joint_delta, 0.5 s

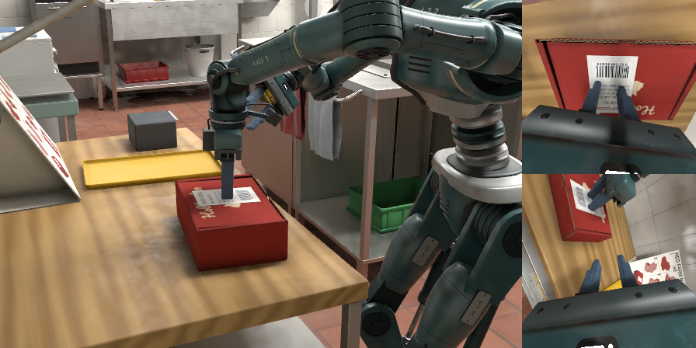R joints 38 41 -51 132 27 -61 142, 458 -48 168, 69 55 -48, 53 7 85, 30. L joints 106 28 -122 87 104 -66 48, 519 152 87, 3 1 -100, 7 100 1, 30. Torso joints 426. Base. Camera 600 1274 523, -12 -93 -34, -99 13 0

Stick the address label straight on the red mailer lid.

R500503500499503503501500 L521520479594474527570500 B500500500
